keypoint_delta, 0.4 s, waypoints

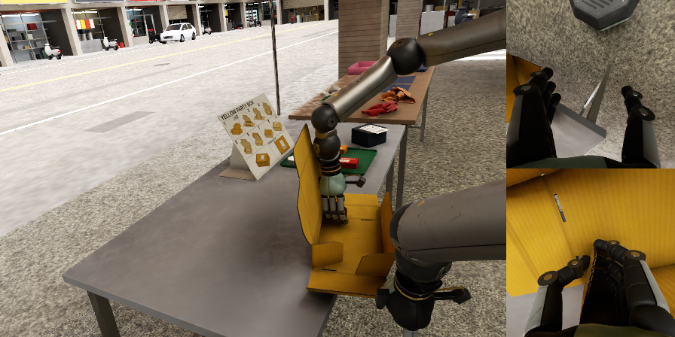R 209 589 957, 13 99 -6, -44 0 -90, 0, tips 0 -7 140, 23 14 147, 0 8 144, -23 2 142. L 223 571 504, 2 96 29, -11 29 -95, 106, tips 0 60 150, 23 -64 150, 0 -64 150, -23 -58 151. Base. Camera 614, -4 39 92, 100 9 0

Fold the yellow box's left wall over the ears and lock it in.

R502512498502500499503500498t500522488i500481492m500487494r500494497 L488466537507490546507507468t500473499i500515500m500513500r500509500 B500500500
